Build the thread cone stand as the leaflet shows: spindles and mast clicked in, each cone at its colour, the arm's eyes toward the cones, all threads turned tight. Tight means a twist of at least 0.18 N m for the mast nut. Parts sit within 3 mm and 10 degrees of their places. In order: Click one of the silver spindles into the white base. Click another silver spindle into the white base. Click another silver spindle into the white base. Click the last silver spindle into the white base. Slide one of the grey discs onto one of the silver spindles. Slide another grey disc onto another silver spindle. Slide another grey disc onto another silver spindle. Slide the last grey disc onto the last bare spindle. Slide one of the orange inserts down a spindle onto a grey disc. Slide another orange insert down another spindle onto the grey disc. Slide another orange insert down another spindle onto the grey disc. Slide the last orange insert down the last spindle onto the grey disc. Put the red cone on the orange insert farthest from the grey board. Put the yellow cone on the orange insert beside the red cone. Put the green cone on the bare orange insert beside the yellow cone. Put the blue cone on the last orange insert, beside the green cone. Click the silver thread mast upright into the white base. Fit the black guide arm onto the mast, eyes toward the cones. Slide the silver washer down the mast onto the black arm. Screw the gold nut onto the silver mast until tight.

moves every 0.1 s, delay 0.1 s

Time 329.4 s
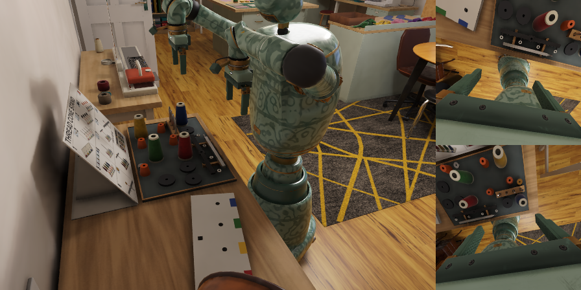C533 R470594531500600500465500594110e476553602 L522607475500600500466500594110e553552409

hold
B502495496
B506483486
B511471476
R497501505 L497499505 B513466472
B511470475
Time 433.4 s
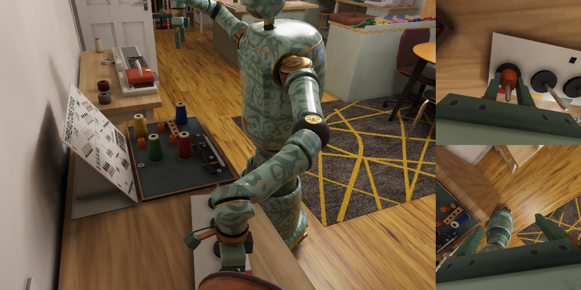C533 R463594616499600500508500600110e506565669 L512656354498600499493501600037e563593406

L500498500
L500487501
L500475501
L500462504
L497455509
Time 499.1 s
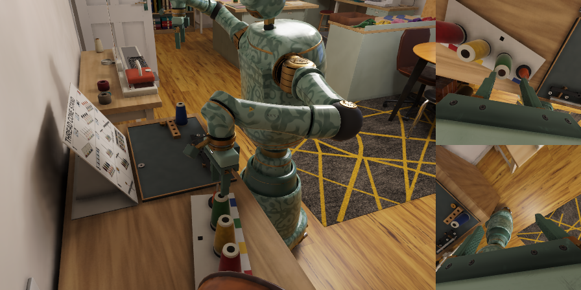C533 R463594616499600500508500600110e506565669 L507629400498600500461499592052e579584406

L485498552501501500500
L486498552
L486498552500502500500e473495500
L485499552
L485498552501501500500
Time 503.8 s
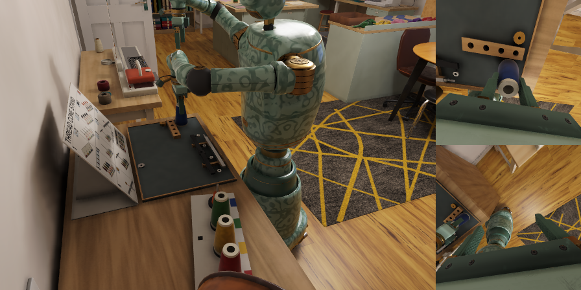C533 R462594616499600500508500600110e506565669 L467647547499600501472499596040e493587478

hold
hold
L501488499
L502476496e501487494
L506471483
L510472469
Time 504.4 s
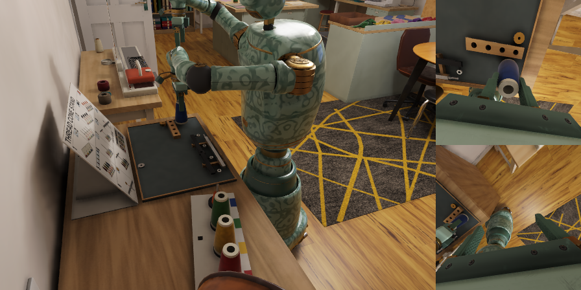C533 R462594616499600500508500600110e506565669 L467644546499600501472499596040e493584477

L514478458
L516484453
L517487451e517494452
L517488450
L517488450
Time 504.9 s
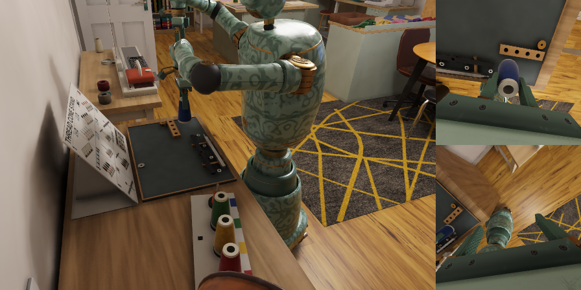C533 R462594616499600500508500600110e506565669 L474631524499600502472498596040e499577455

L517488450
L517488451
L517488450e534497460
L517488450e537500462
L517489449
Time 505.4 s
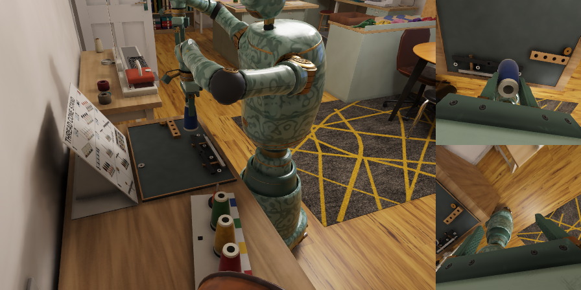C533 R462594616499600500508500600110e506565669 L483625497498600501472498596040e515573431

L517491449
L517493450
L517494450
L517496449
L517496448
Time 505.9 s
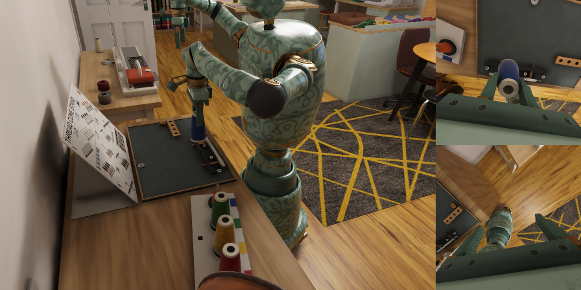C533 R462594616500600500508500600110e506565669 L490620472498600501472498596040e538574414

L517496449
L517496449
L517495449
L517495449
L517497450
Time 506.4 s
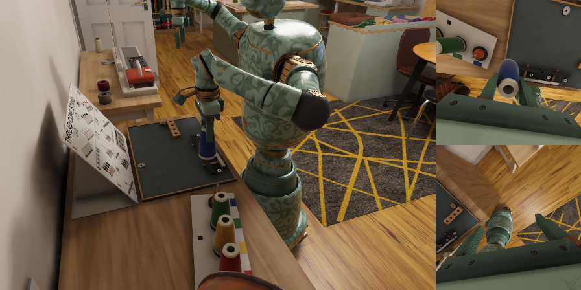C533 R462594616499600500508500600110e506565669 L499618445498600501472498596040e562578406

L515500455
L513503461
L509507471
L506509482
L503506491
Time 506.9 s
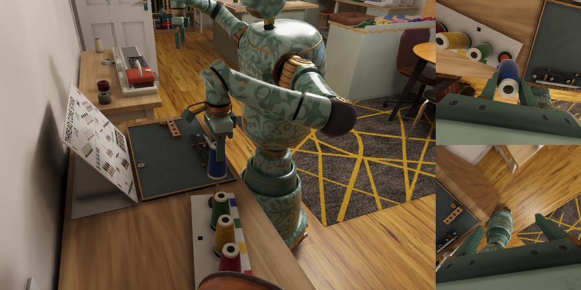C533 R463594616499600500508500600110e506565669 L506619419498600501472498596040e576581406

hold
hold
hold
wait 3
L500508501
L499517501
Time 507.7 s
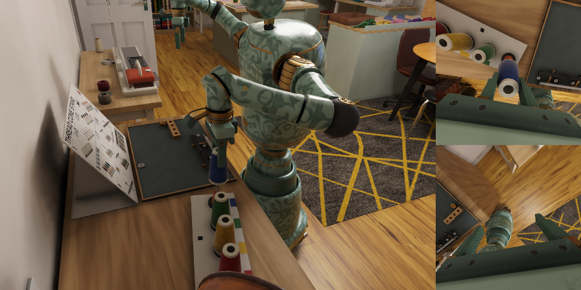C533 R462594616499600500508500600110e506565669 L507620417498600501472499596040e578582406

L499522500
L500523500
L501524500
L501524500
L500522500
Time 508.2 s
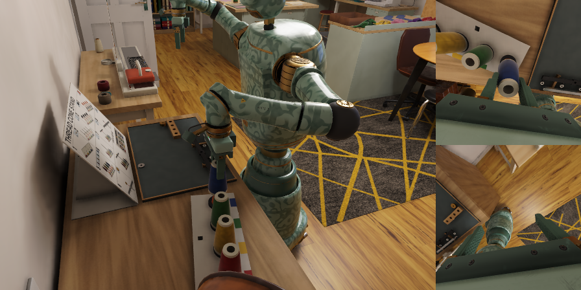C533 R462594616499600500508500600110e506565669 L506631417499600501472499596040e578584406

L500519500
L501514500
L501509500
L500504500
L500501500
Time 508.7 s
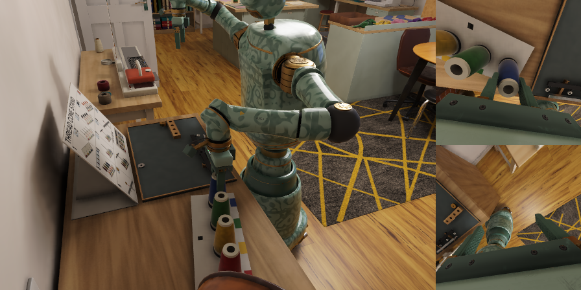C533 R463594616499600500508500600110e506565669 L506642417498600501472499596040e579585406

hold
hold
L501500500500500500512
hold
L500499501
hold
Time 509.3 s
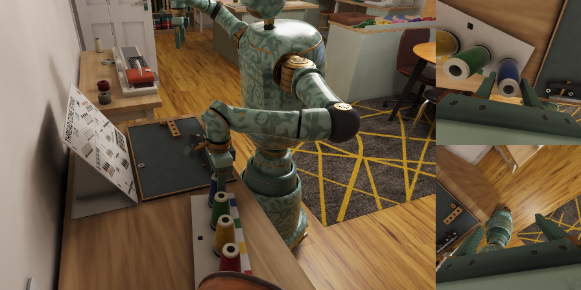C533 R463594616499600500508500600110e506565669 L506642417498600501472499596052e579585406

L500494500
L501484500
L501475500
L500470500
L500471500
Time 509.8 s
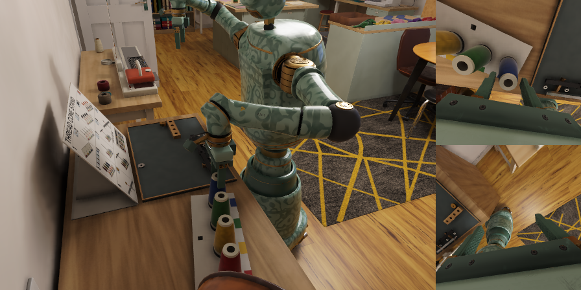C533 R463594616499600500508500600110e506565669 L506636417498600501472499596052e579584406

L500477500
L500486500
hold
hold
hold
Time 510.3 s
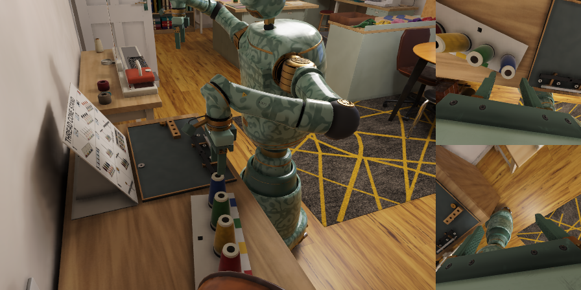C533 R463594616499600500508500600110e506565669 L506626417498600501472499596052e578583406

hold
R501499500 L501499500
R501493500e500496500 L501493500e501497500
R501485501e502487500 L501485500e501491501
R502479501e503480500 L501479501e500488501
R501479500e502479499 L501479501e499487501
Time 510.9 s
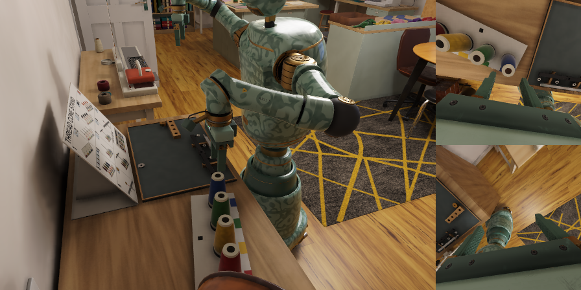C533 R463591616499600500508500600110e506562668 L506623417498600501472499596052e578581406

R500484500e501482499 L500484500e499489501
R499492500e501488500 L499492499e499493501
R499498500 Le499498501
L500500500
hold
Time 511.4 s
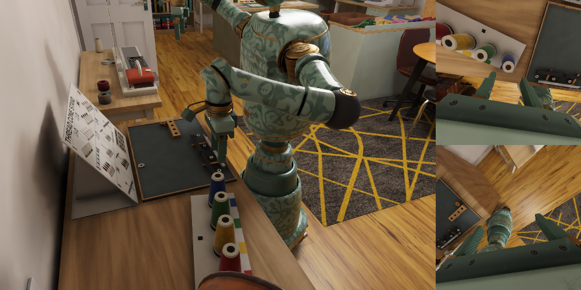C533 R463584616500600500508500600110e507554668 L506616417498600501472499596052e577577407

hold
L500490507
L500484515500503499494
L500490528501512494500
L500501539502521489488
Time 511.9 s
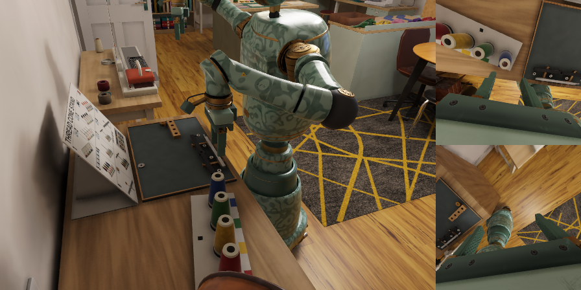C533 R463584616499600500508500600110e507554668 L506612422500600501477499597046e576576406

L500508542501525486500e464499502
L500511540500527485494e462491504
L500510538499527485500e459487507
L501510536498527486495e457485511
L501511534496527486500e456483514
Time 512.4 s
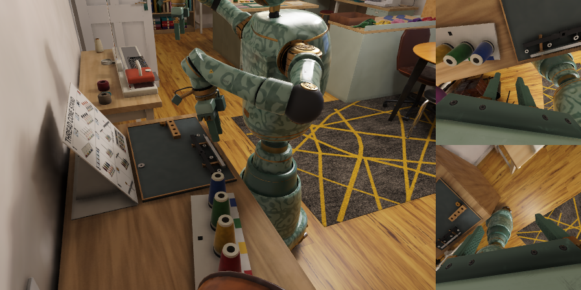C533 R463584616499600500508500600110e507554668 L507617444526596493525500597029e556574409

L500510533495527487497e454480519
L498511533493527488500e451480525
L498513533492527489500e449481532
L497515534491527489500e447481541
L496515534490527491500e448485549
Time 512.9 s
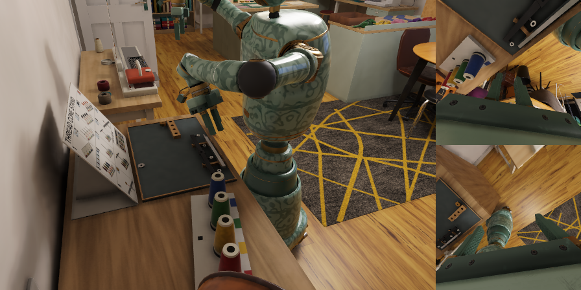C533 R463584616499600500508500600110e507554668 L507624462537585463570500572026e530564421

L495515536489527492500e450490557
L495516538490525493500e456494561
L496516535493518496500e467503554
L497517530496510499500e478513539
L498515522499504500500
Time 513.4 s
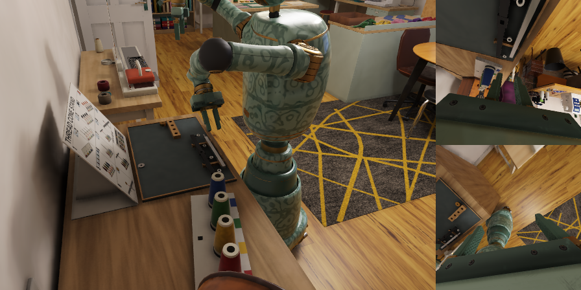C533 R463585616499600500508500600110e507554668 L504633481526571435593500536026e505559452

L499512514500501500500
L500507507
hold
hold
hold
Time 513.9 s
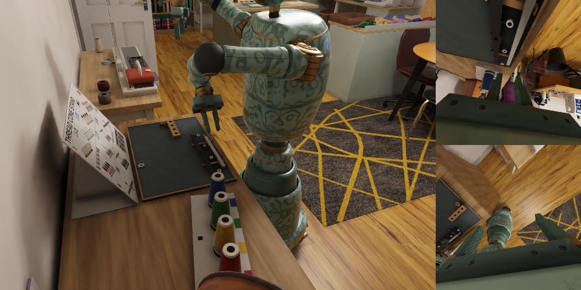C533 R462584616499600500508500600110e507554668 L504637486524570433594500534026e501564460

hold
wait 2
L500508502
L499517504
L499522505
L499524506
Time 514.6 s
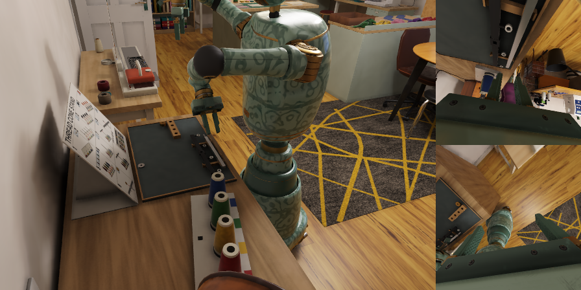C533 R463584616499600500508500600110e507554668 L503641487524571434594500535026e500567461

L499525506e498526504
L499524505501501501500
L499523504
L500521502
L500517501
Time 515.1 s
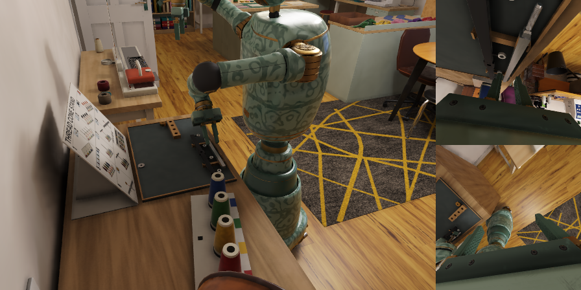C533 R462584616499600500508500600110e507554668 L502654490524571434594500534026e499580464

L500513500
L501507500
hold
hold
L500499500500500500474
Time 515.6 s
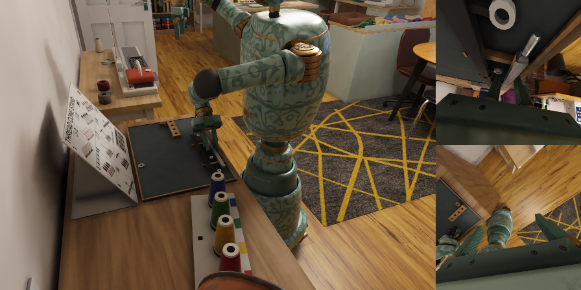C533 R462584616499600500508500600110e507554668 L503660490524571434594500534026e499585465

hold
hold
hold
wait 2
L500487499
L499474496501499500500
